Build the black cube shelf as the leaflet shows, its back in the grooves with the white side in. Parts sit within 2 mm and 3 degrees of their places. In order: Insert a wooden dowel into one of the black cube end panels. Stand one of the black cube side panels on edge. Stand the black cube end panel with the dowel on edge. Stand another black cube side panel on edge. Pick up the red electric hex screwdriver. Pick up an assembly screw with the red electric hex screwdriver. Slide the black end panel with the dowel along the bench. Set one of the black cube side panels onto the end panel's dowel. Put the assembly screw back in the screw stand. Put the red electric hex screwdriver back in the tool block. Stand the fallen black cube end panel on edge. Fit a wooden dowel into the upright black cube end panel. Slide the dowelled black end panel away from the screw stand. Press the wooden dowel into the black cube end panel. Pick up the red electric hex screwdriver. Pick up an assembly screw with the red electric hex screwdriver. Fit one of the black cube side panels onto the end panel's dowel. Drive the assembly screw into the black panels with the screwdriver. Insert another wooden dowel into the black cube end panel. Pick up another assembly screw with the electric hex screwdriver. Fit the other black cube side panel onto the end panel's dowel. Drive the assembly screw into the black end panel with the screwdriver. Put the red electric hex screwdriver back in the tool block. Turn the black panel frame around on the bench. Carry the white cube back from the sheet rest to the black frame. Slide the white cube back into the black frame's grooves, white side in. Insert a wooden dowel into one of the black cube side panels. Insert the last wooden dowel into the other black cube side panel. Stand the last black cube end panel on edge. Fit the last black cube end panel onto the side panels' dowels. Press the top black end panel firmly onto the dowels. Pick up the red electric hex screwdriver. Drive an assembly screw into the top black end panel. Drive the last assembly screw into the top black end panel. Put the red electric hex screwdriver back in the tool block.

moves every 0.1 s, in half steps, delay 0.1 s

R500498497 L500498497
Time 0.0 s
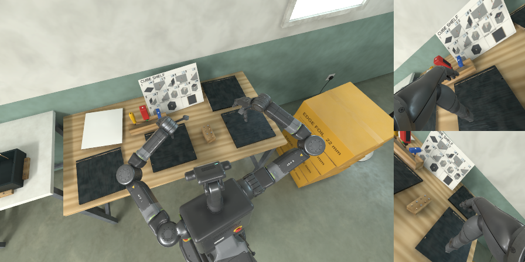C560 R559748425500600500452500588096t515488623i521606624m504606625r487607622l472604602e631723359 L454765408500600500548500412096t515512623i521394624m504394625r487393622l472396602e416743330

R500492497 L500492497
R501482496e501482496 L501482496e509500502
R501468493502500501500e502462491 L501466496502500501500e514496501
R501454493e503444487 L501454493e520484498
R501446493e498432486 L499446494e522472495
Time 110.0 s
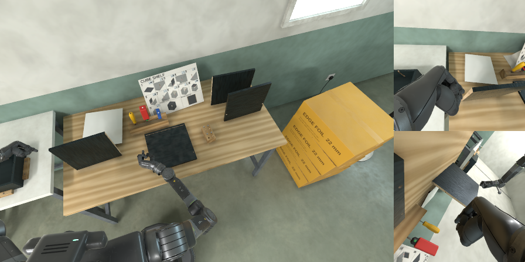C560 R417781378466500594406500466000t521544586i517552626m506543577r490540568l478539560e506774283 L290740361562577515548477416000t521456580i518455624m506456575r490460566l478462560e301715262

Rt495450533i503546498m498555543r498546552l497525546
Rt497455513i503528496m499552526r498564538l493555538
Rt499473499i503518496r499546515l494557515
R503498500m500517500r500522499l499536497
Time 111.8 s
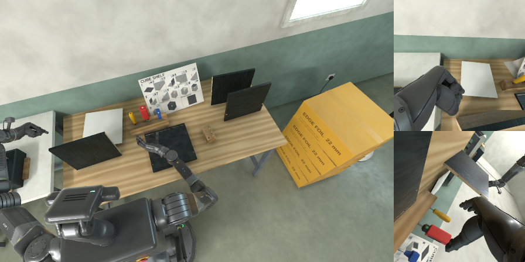C560 R421782408467501594406500467096t516488623i521604625m504606625r488607622l472601604e509774308 L294740391562577514548477415000t521456580i518455624m506456575r490460566l478462560e303715288

B520491500
hold
R499494492
hold
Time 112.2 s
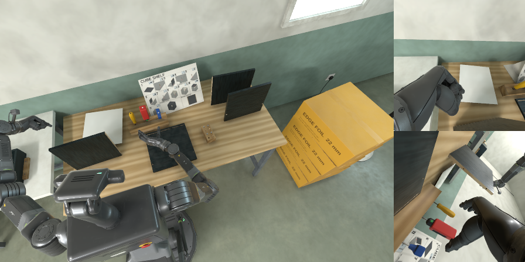C560 R422782415467500594406500467096t516488623i521604625m504606625r488607622l472601604e510774318 L295739398562577514548477415000t521456580i518455624m506456575r490460566l478462560e304715298

hold
hold
hold
hold
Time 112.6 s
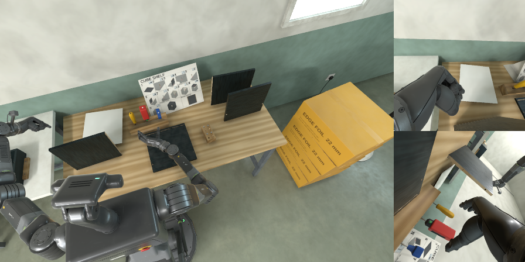C560 R421781414467500594406500467096t516488623i521604625m504606625r488607622l472601604e510774318 L294739397562577514548477415000t521456580i518455624m506456575r490460566l478462560e304715298

hold
hold
hold
hold
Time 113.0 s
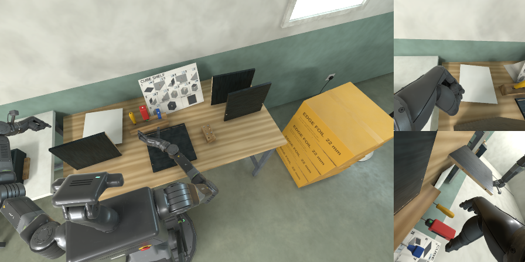C560 R421781414467500594406500467096t516488623i521604625m504606625r488607622l472601604e510774318 L294739397562577514548477415000t521456580i518455624m506456575r490460566l478462560e304715298

hold
hold
hold
hold
hold
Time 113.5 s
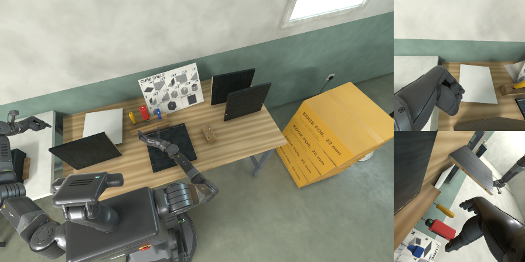C560 R421781414467500594406500467096t516488623i521604625m504606625r488607622l472601604e510774318 L294739398562577514548477415000t521456580i518455624m506456575r490460566l478462560e304715299

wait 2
R500498503t499502501i500499500m500499500r500499500l500501500
R493498518t499509501i500495501m500494500r500494500l500495502
R486498540i500496500m500489500r500489500l500496502
R476498565t500506501i500500499m500495500r500495500l500499500
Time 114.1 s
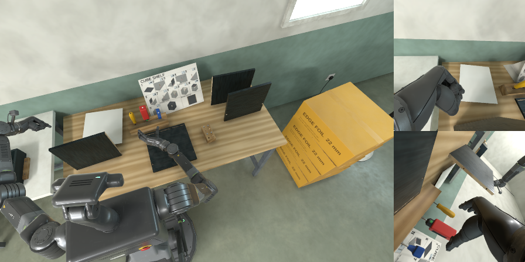C560 R420781417467500594406500467092t515492624i521597627m504602625r488602622l473598605e509774319 L294739397562577514548477415000t521456580i518455624m506456575r490460566l478462560e304715299

R470498581m500495500r500495500l500499501
R471498574i500504498
R479498558t500499499i500506498
R490498528t500500499i500509498
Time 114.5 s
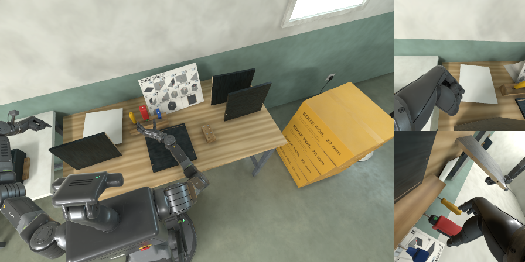C560 R415782431467500594406500467083t515497625i521595627m504595625r488596622l472597606e498773329 L294740398562577514548477415000t521456580i518455624m506456575r490460566l478462560e304715299

Rt500502500i500506498m500498500
R503498500t500519502i500495501m500494500
Rt500501500i500500499m500501500
Rm500502500
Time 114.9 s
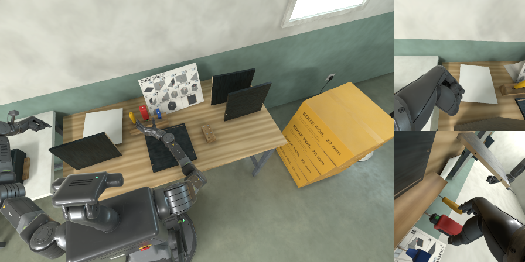C560 R414782433467500594406500467071t515507626i520593628m504592625r488595622l472596606e495772332 L294739397562577514548477415000t521456580i518455624m506456575r490460566l478462560e304715298

hold
hold
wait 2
Rt500513501i500502500m500496500
R501498506t500500499i501508498m500501500
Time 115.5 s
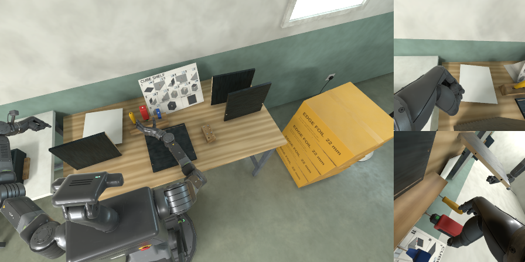C560 R414782433467500594406500467081t515499625i520595627m504595625r488595622l472596606e495772332 L294739397562577514548477415000t521456580i518455624m506456575r490460566l478462560e304715298

R498496519500498500500t500497499i501504498m500501500
R493496538i500501499
R487496554t500497500i500497499
R481498562i500496500
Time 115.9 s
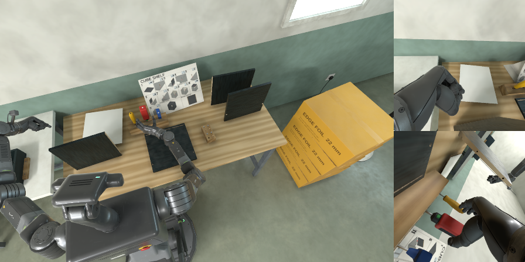C560 R413781436466500594406500466081t515500624i521599626m504594625r488595622l472596606e492771335 L294739397562577514548477415000t521456580i518455624m506456575r490460566l478462560e304715298

R479496568
R480498563
R482496555
R486498543
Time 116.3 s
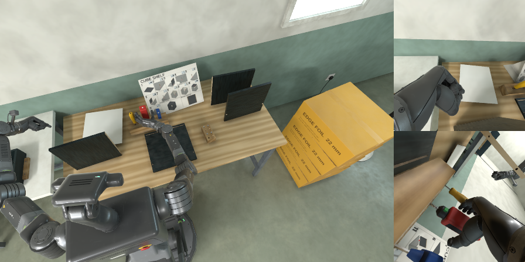C560 R409781450466500594406500466081t515499624i521595626m504594625r488595622l472596606e481766344 L294739398562577514548477415000t521456580i518455624m506456575r490460566l478462560e304715298

R489496532
R494498521
hold
hold
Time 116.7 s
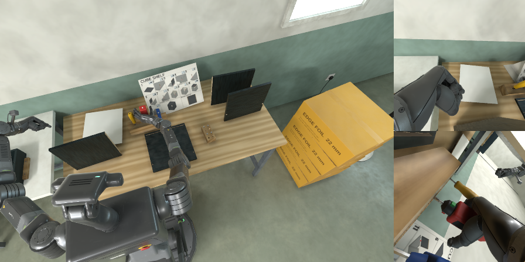C560 R406781457466500594406500466081t515499624i521595626m504594625r488595622l472596606e474760351 L294739398562577514548477415000t521456580i518455624m506456575r490460566l478462560e304715298

R504498498
hold
Rt500502500i500499500m500498500r500498500l500499500
Rt500505500i500496500m500495500r500495500l500497501
Rm500495500l500499501
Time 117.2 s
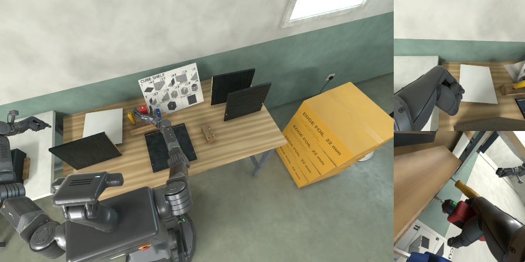C560 R406781457466500594406500466079t515500624i521595626m504593625r488594622l473595607e473759351 L294739397562577514548477415000t521456580i518455624m506456575r490460566l478462560e304715298

R501496498502498501500t500505500i500496500m500495500r500495500l500495502
Rt500505500i500496500m500495500r500495500l500490502
Ri500496500m500495500r500495500l500496501
Rt500504500i500496500m500495500r500495500l500503499
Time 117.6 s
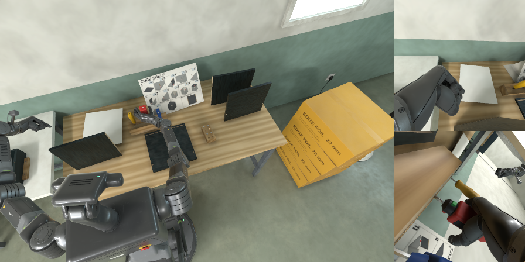C560 R406781457465499594406500465067t515506624i521589626m504587625r488587622l473585610e473759351 L294739397562577514548477415000t521456580i518455624m506456575r490460566l478462560e304715298

Rt500504500i500496500m500495500r500495500
Rt500504500i500496500m500495500r500495500
Rt500504500i500496500m500495500r500495500l499503499
Rt500504500i500496500m500495500r500495500
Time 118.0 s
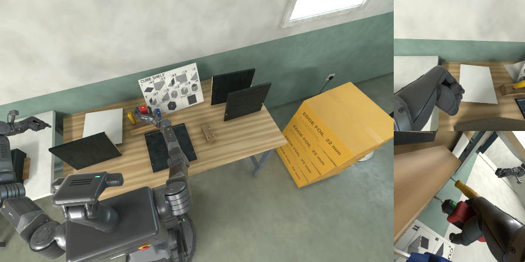C560 R406781457465499594406500465056t515511624i521584626m504580625r488581622l473588609e473759351 L294739398562577514548477415000t521456580i518455624m506456575r490460566l478462560e304715298

Rt500504500i500495500m500495500r500495500
Rt500504500i500495500m500495500r500495500
Rt500504500i500495500m500495500r500495500
Rt500504500i500495500m500495500r500495500
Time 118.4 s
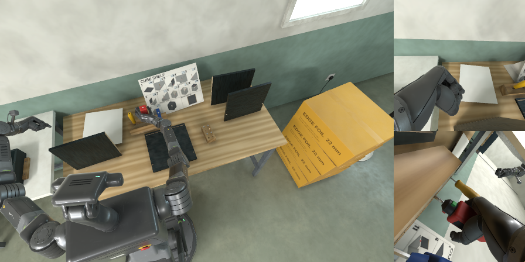C560 R406781457465499594406500465047t515515624i521579626m504575625r488576622l473588610e473759351 L294739398562577514548477415000t521456580i518455624m506456575r490460566l478462560e304715298

Rt500504500i500494500m500495500r500495500
Rt500504500i500494500m500495500r500495500
Rt500504500i500494500m500495500r500495500
Rt500504500i500494500m500495500r500495500
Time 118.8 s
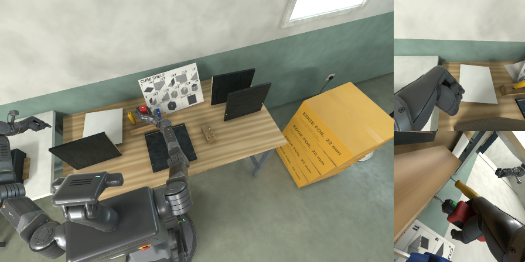C560 R406781457465499594406500465035t515520624i521572626m504568625r488569622l473588610e473759351 L294739398562577514548477415000t521456580i518455624m506456575r490460566l478462560e304715298

Rt500504500i500494500m500495500r500495500
Rt500499500i500494500m500495500r500495500
Ri500494500m500495500r500495500
Ri500494500m500495500r500495500
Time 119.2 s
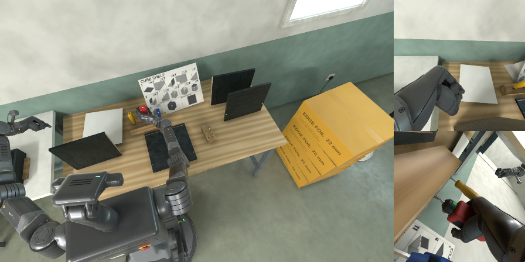C560 R406781457465500594406500465025t515522624i521563626m504561625r488562622l473588609e473759351 L294739398562577514548477415000t521456580i518455624m506456575r490460566l478462560e304715298

Ri500494500m500495500r500495500
Ri500494500m500495500r500495500
Ri500499500m500495500r500495500
R504498498t500508499i500494498m500498499r500493500
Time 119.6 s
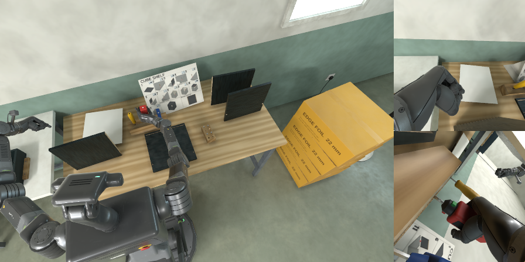C560 R406781457465499594406500465020t515521624i521558626m504555626r488556622l472589609e473759351 L294739397562577514548477415000t521456580i518455624m506456575r490460566l478462560e304715298

Rt502527493i499485494m500495497l500501500
Rt504542483i498477489m501491494l500499500
Rt505542479i498473486m501490494r501492496
Rt505537482r501490495l500498500
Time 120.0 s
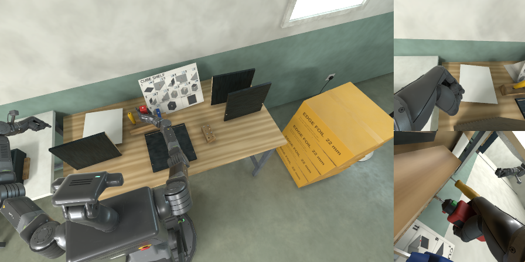C560 R406781457465499594406500465003t516533621i522555624m505546621r488551622l472588609e473759351 L294739398562577514548477415000t521456580i518455624m506456575r490460566l478462560e304715298

Rt504533484m500498499l500497501
Ri498475487r501493496l500497501
Rr502493497
Ri498476488r502495498l501499500
hold
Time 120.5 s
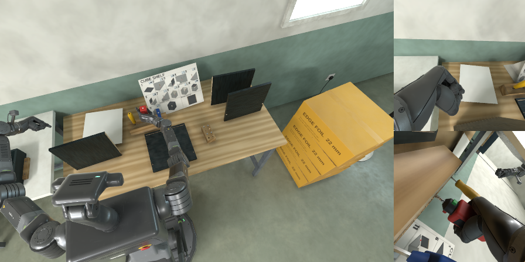C560 R406781457465499594406501465000t515533621i521553623m505543619r488548620l472586610e473759351 L294739398562577514548477415000t521456580i518455624m506456575r490460566l478462560e304715298

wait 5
Rt504534485i498477489m500499499r500495498
hold
hold
R501484496
R503466497
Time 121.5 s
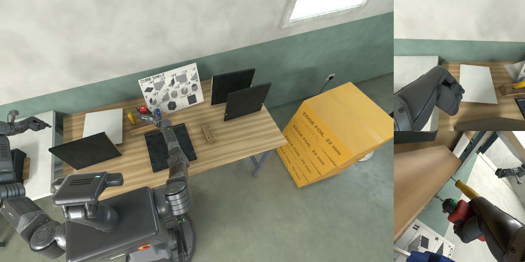C560 R406781457465499594406501465000t515533621i521553624m505543619r488548620l473586610e473759351 L294739398562577514548477415000t521456580i518455624m506456575r490460566l478462560e304715298

R503442497
R503422497t504533485m500499499l499501500
R503418497
R501418498
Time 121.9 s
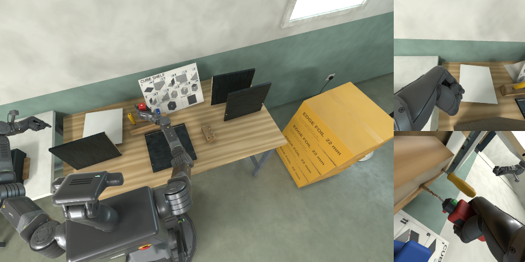C560 R406771457465499594406500465000t516533621i521553624m505543618r488548620l472587610e478759351 L294739398562577514548477415000t521456580i518455624m506456575r490460566l478462560e304715298

R502430501
R503446500
R503468500t503532487l501500500
hold
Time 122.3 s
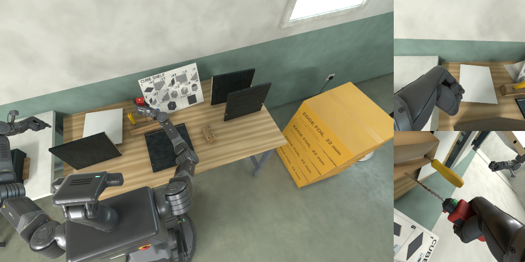C560 R406760457465499594406500465000t516533621i521553624m505542618r488548620l472587610e485756354 L294740398562577514548477415000t521456580i518455624m506456575r490460566l478462560e304715298

R503496497
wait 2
R523496485
R546496468498502499500e552516477
R575498448e585522461
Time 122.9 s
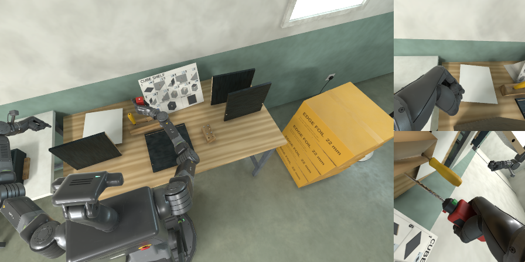C560 R406759456465499594406500465000t516533621i521553624m505542618r488548620l473588610e487756354 L294740398562577514548477415000t521456580i518455624m506456575r490460566l478462560e304715298

R590498436t502532486i498477489m500499499l500501500e601518451
R597498427e609512444
R599498425e604506438
R597498427t502532487i498478489m500499500l501501500e596502431
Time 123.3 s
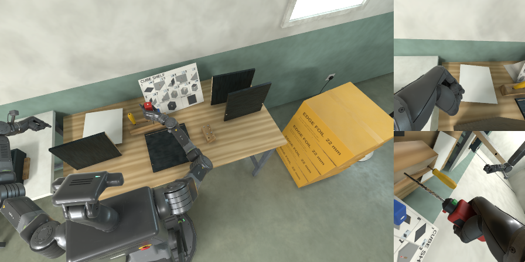C560 R420759447466500594406500466000t516533621i521553624m505542618r488548620l472589609e505760345 L294739398562577514548477415000t521456580i518455624m506456575r490460566l478462560e304715298

R599498428e589498428
R599498428e583496423
R599498428e575496417
R599498428e568494413
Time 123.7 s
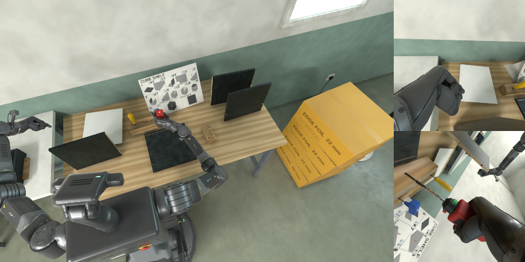C560 R441759431466500594406500466000t516533621i521553623m505542618r488548620l473590609e523760331 L294739398562577514548477415000t521456580i518455624m506456575r490460566l478462560e304715298

R601498429500502500500e558492408
R603498436i499479491e550490409
R607500447e539488416
R614500476
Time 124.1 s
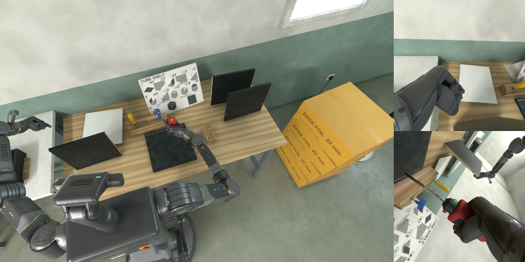C560 R460759418466500594406500466000t516533621i520553624m505542618r488548620l473590609e535759313 L295739397562577514548477415000t521456580i518455624m506456575r490460566l478462560e304715298

R619500506501502498500t501531488i499476489l500502499
R616500537
R611500554
R608498564
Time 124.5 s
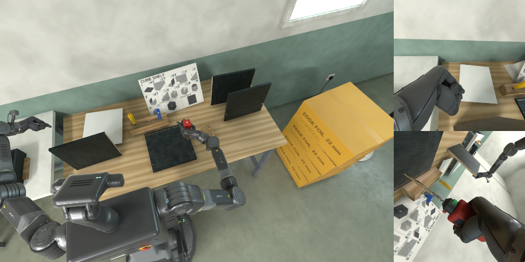C560 R481760417466500594406501466001t515532621i521554624m505542618r488548620l473590609e539757306 L295739397562577514548477415000t521456580i518455624m506456575r490460566l478462560e304715299

R606500563t502533487i498477489m500499499
R603504560
R594512555500504500500
R564528536
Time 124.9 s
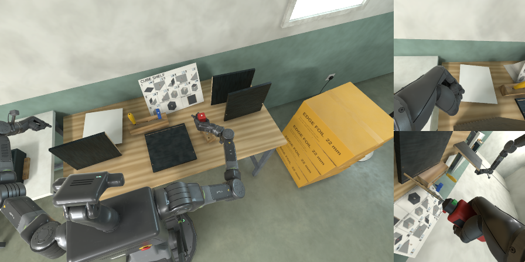C560 R501761429467500594406501467001t515532621i521554624m505542617r488548620l473590609e539753316 L295739398562577514548477415000t521456580i518455624m506456575r490460566l478462560e304715299

R529542515498502499500
R503534500
hold
hold
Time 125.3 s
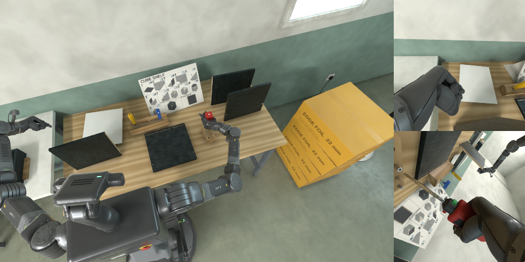C560 R510767434468499595405501468001t515532621i521554624m505542617r488548620l473590609e536753322 L295739398562577514548477415000t521456580i518455624m506456575r490460566l478462560e304715298

R500496497
hold
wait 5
R498498499498500499500
R496500499498500496500
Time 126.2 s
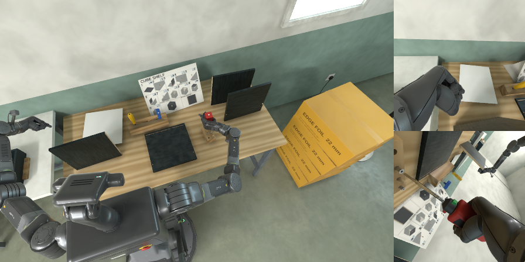C560 R510768434468500595405501468001t515532621i521554624m505542617r488548620l473590609e536754322 L295739398562577514548477415000t521456580i518455624m506456575r490460566l478462560e304715298

R496500499
R497500497497500497500
R500500497
R500502497
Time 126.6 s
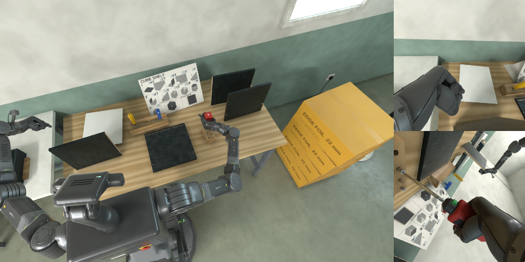C560 R509768434468501595405502468001t515532621i521554624m505542617r488548620l473590609e536753322 L295739398562577514548477415000t521456580i518455624m506456575r490460566l478462560e304715298

R498502499
R498504499
R500504497
R500508497
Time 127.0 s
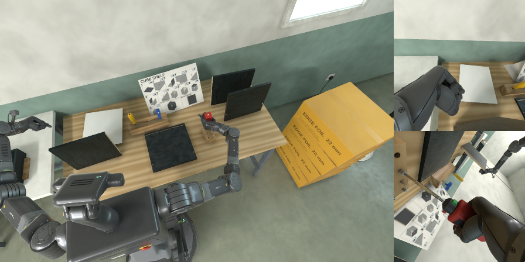C560 R509769435468502595405502468001t515532621i521553624m505542617r488548620l472590609e536753323 L295739398562577514548477415000t521456580i518455624m506456575r490460566l478462560e304715298

hold
R500510497i498478490
R500506497
hold
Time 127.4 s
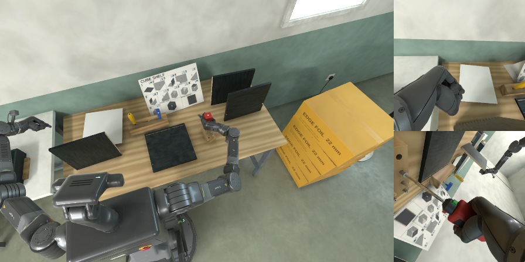C560 R509770434468502595405502468001t515532621i521553624m505542617r488548620l472590609e536753323 L294739397562577514548477415000t521456580i518455624m506456575r490460566l478462560e304715299

hold
hold
hold
hold
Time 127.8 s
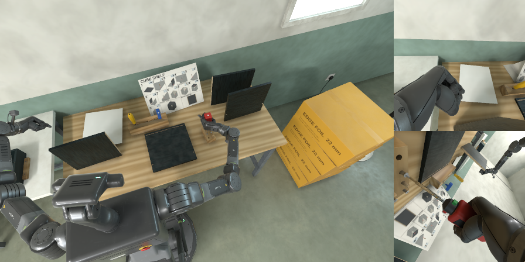C560 R509770434468502595405502468001t515532621i521554624m505542617r488548620l472590609e536753323 L294739397562577514548477415000t521456580i518455624m506456575r490460566l478462560e304715299

hold
hold
hold
hold
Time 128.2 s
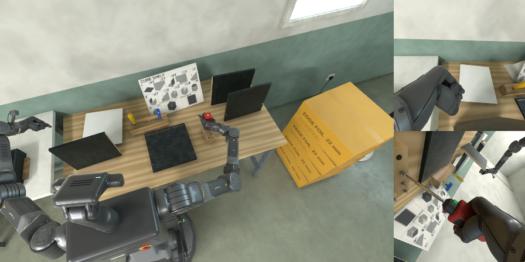C560 R509770434468502595405502468001t515532621i520554624m505542617r488548620l472590609e536753323 L295739397562577514548477415000t521456580i518455624m506456575r490460566l478462560e304715299

hold
hold
hold
R501494498t504533486
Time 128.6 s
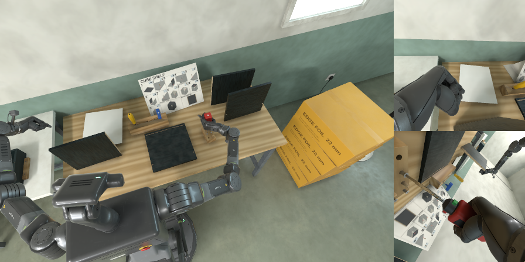C560 R509770434468502595405502468001t514532621i520554624m505542617r488548620l472590609e536753323 L294739397562577514548477415000t521456580i518455624m506456575r490460566l478462560e304715299

R501482498503502500500
R501464498
R500448497
R500440497
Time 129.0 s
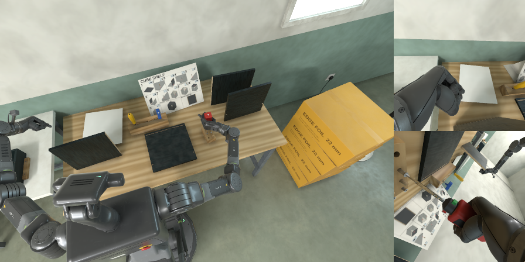C560 R509768435469502595405503468001t515532621i521554624m505542617r488548620l472590609e537753322 L295739398562577514548477415000t521456580i518455624m506456575r490460566l478462560e304715299

R498440496
R500444497
R500452497
R500468500
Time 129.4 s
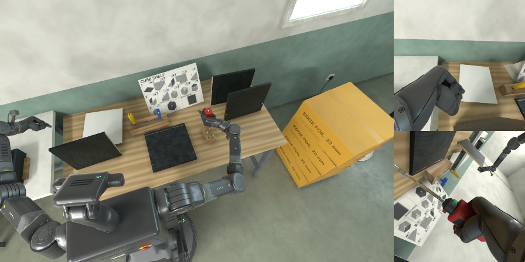C560 R509757434469501595405503469001t515532621i521554624m505542617r488548620l472591609e541749321 L295739398562577514548477415000t521456580i518455624m506456575r490460566l478462560e304715298

R498482499
R500494497
hold
hold
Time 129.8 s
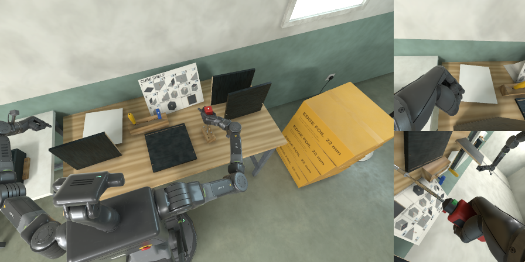C560 R509754435469501595405503469001t515532621i521554624m505542617r488548620l472591609e542748321 L295739398562577514548477415000t521456580i518455624m506456575r490460566l478462560e304715299

hold
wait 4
R498492496 L522494505500500503500
R500490497 L546490514501500506500
R500484497 L575486525501502508500
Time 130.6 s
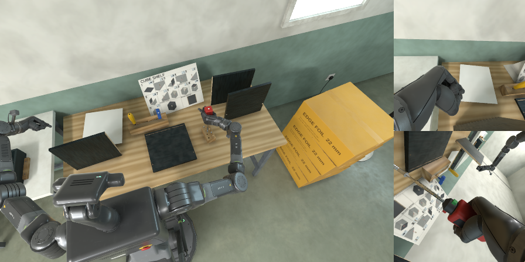C560 R509754435469501595405503469001t515532621i521554624m505542617r488548620l472591609e542748321 L296739398562577514548477415000t521456580i518455624m506456575r490460566l478462560e304715298

R501482498 L593482531502502510500
R498480499 L606480534502502510500
R498482499 L608480535502502510500
R498480496 L606480534501502511500
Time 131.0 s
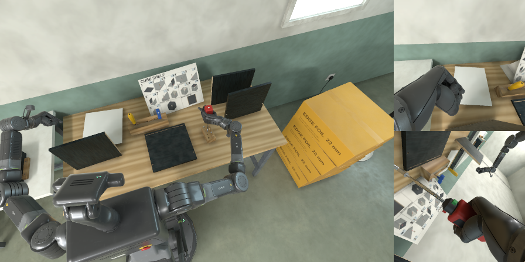C560 R509751435469501595405503469001t515532621i521554624m505542617r488548620l472591609e543747321 L312737404557581514548481415000t521456580i518455624m506456575r490460566l478462560e306716301

R498480496 L605480536501502511500e525486539
R500480497 L603480534501502511500
R500480497 L606480534502502510500
R500478497 L606480534502502510500
